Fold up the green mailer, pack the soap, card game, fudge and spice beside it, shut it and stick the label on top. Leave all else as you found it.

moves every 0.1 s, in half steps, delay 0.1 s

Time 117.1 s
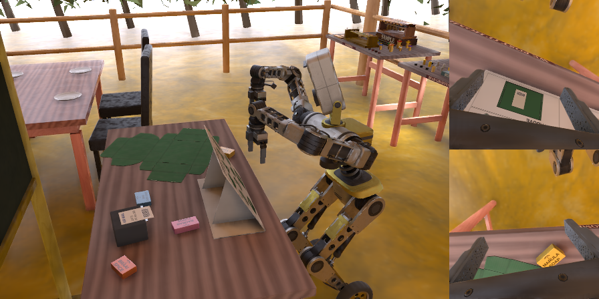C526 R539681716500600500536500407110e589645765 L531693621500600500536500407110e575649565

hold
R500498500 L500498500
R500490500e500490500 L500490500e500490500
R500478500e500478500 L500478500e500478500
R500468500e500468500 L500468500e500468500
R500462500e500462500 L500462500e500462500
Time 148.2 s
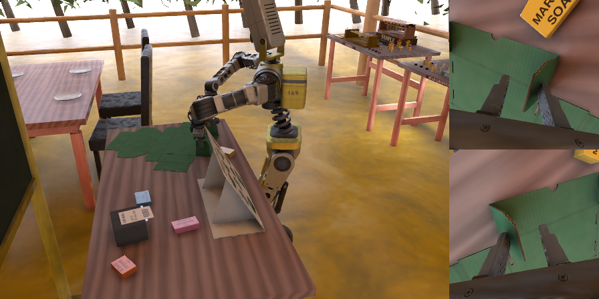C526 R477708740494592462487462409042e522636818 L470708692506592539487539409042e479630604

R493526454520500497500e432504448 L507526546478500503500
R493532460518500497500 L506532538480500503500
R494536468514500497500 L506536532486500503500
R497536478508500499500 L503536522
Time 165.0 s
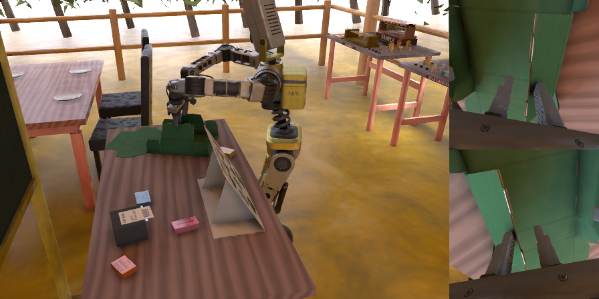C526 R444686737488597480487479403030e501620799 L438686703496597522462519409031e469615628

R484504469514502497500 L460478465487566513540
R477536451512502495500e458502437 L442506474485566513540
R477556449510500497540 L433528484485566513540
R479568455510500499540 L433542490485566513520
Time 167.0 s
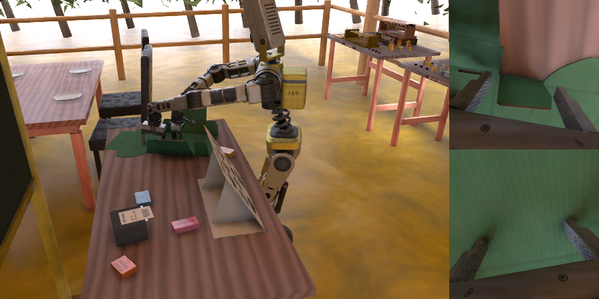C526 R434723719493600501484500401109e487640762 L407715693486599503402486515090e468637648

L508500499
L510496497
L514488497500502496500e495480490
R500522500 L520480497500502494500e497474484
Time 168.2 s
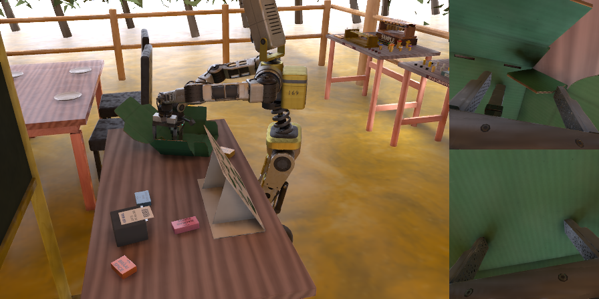C526 R434723719493600501484500401109e487640762 L424703691490599502402490516090e467625634

L546512491499500490500e503492484
L542516493
L536520494497500490500
L528522496497494488500
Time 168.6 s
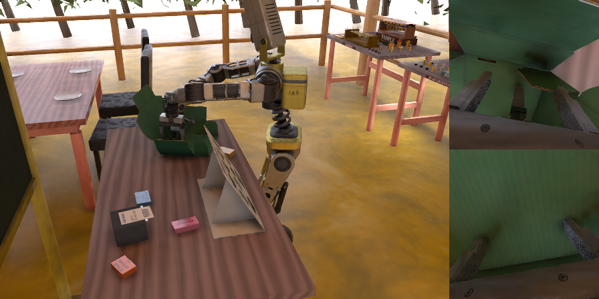C526 R434723719493600501484500401109e487640762 L433704690493600502402493516090e468623630

R502518502500500502460 L520522501497488486500
R509500507503500508460 L512518505499478484500
R517480519503500516460 L505514510499472482500
R524454534504500524477 L501512508499468480500
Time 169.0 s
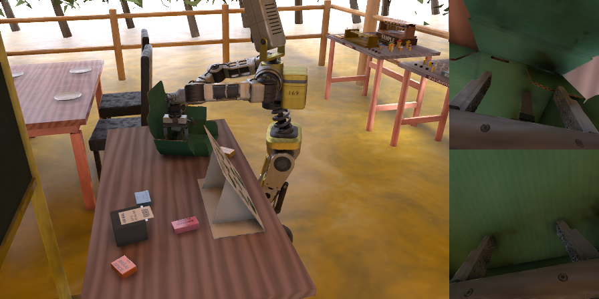C526 R435723719490600502485500401073e487639764 L437705691499600501400499507089e468624630

R535438542506500530500e515426579 L501512508499470482500
R546444553506500532500e523426577 L500514504499480486500e499514512
R554458563506500532500 Le497510512
R561470568506500532500
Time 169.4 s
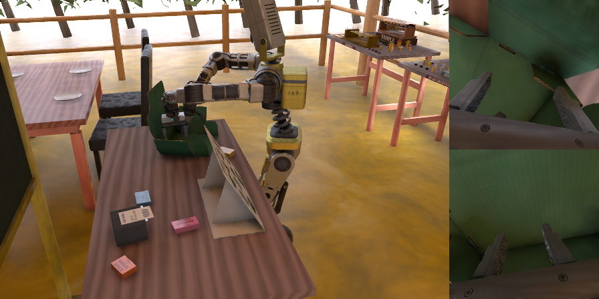C526 R443712728469595505485500401050e490625781 L437703693507600502401507487089e467625633

R561476570506500534500
R563482568506500534500e551510579
R566486562506500534490e557534578
R575498541506500534500e556570564 Le500510502
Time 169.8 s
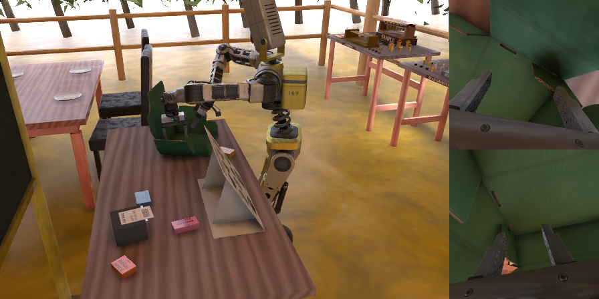C526 R456705744446584509485500401050e500621798 L437704693508600502401508487089e467625633

R579510519506500534500e553602547
R572524503506500532500e543612521
R562534494506500530490e534608502
R538538492504500524500e530590492
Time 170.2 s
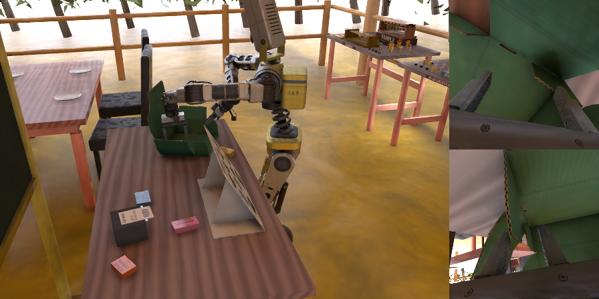C526 R473707750427567511484500401040e511640809 L437704693508600502401508487089e467625633

R514536495503500516500e526564494
R498524498e516534497
hold
hold
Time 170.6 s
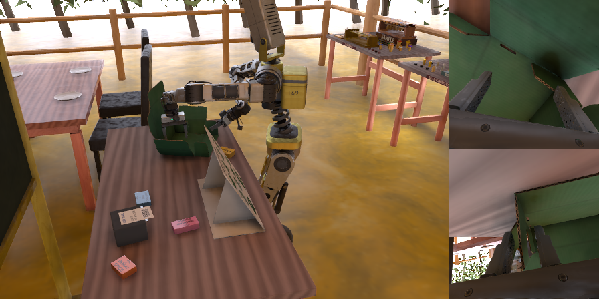C526 R478714749419557513484500401030e517654808 L437704693508600502401508487089e467625633

hold
R498502500500500500500
R498502500500500500470
hold
hold
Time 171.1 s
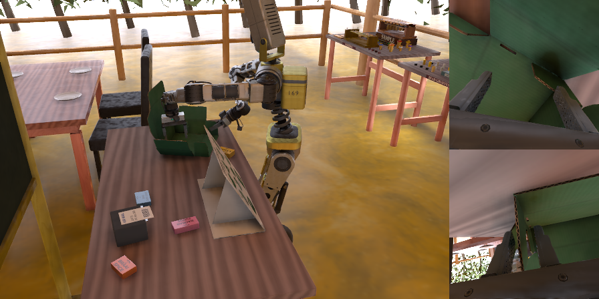C526 R478714749419557513484500401003e517654808 L437704693508600502401508487089e467625633

hold
hold
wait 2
R498500500500500494500
R494500500499500488500
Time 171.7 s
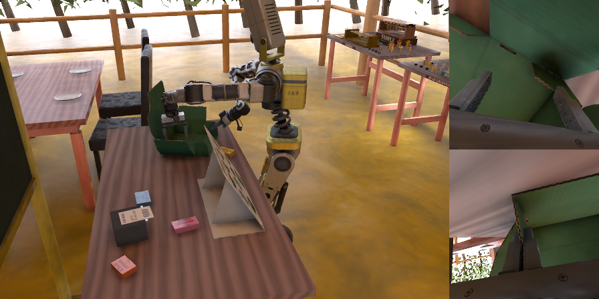C526 R478714749419557513484500401002e517654808 L437704693508600502401508487089e467625633

R490498501496500476500
R486496503494500466500
R480494503493500456500e489444515
R478494505493500448500e485436509
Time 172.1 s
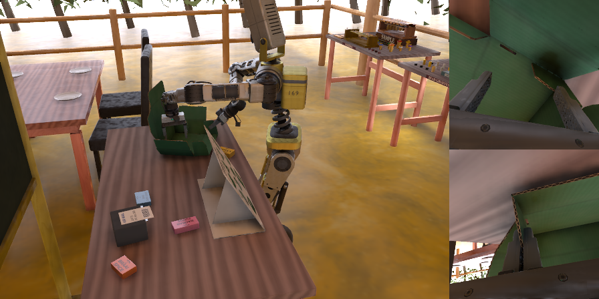C526 R476712749429570512484500401002e516649810 L437704693508600502401508487089e467625633

R474496506490500443500e484440503
R474498506488502441500e484450499
R472502506488502441500e475462486
R472506504490502441500
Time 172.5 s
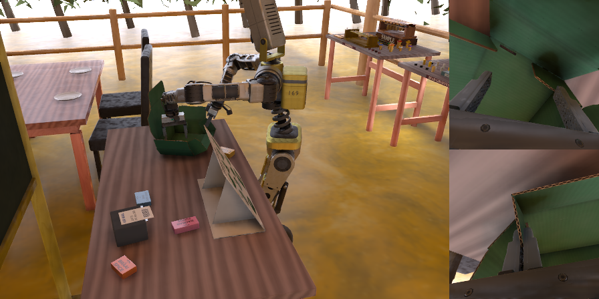C526 R471710750462592506485501401002e513636811 L437704693508600502401508487089e467625633

R474508504490502439500
R474512504490502439500
R476514504490502443500
R476516504492502446500
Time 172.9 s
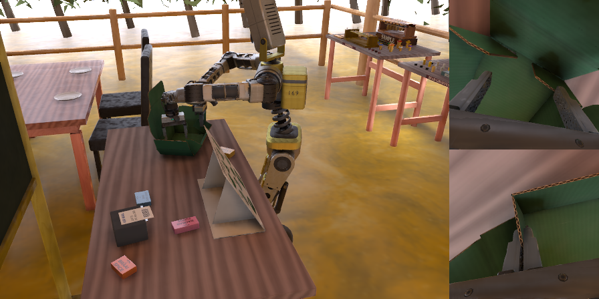C526 R465711751507600499484500401002e505634804 L437704693508600502401508486089e467625633

R480518503493500450500
R482518503493500454500
R486516501494500462500 L500514494499506490500
R490514501496500470500 L499512490501514484500
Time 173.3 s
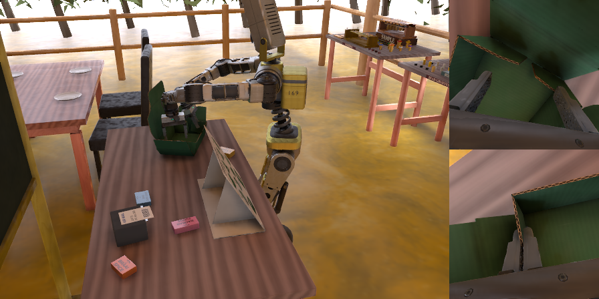C526 R460713751544589493484500401002e495641789 L437704693508600502401508486089e467625633

R494510500499500482500 L499514484499534488500
L499518478500550496500
L501524484501542508500
L503526492503522518500
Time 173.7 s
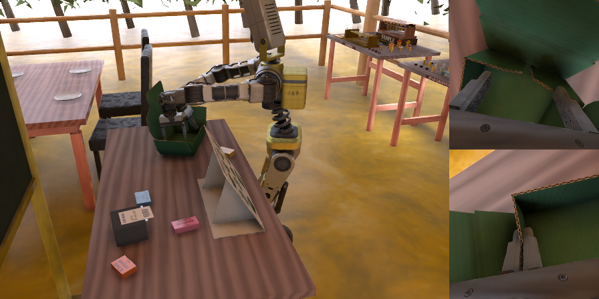C526 R459715751556582491484500401002e492645778 L436703690511599499401511508089e468626633

L504524498503508516500e505494482
L502518500500502506500
hold
hold
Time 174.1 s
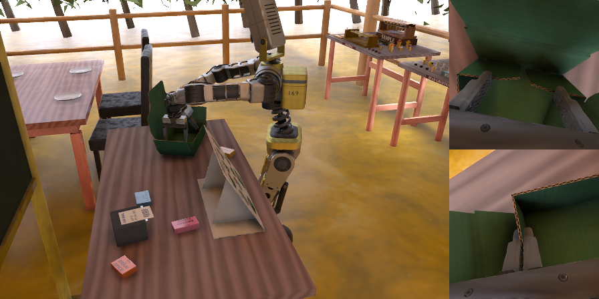C526 R459715751556582491484500401002e492645778 L437705689498600501402498518089e468624629

hold
R498504500500500500518 L502514498500500496489
R498500500 L502516498
R494478502502502506500 L502516498
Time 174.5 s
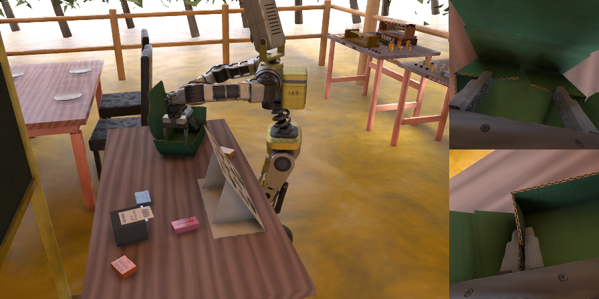C526 R459715751556582491484500401019e492645778 L437705689498600501402498518084e468624629

R488452505503502516500
R481428515504500524500e512440557
R480416527506500528500e520430563
R484424555506500530500
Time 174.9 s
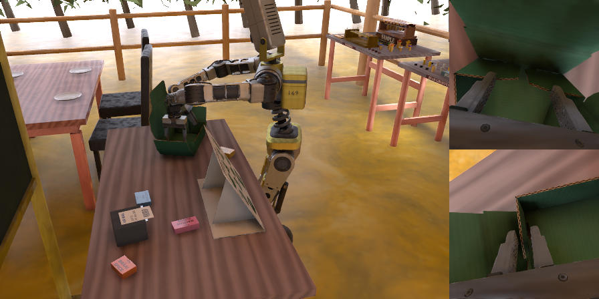C526 R457705753547588492484500401020e494637786 L437705689499600501402498518078e468624629

R487442581506500530500
R492456597504500528500
R494464599504500528500
R497482602506500530500e568476566
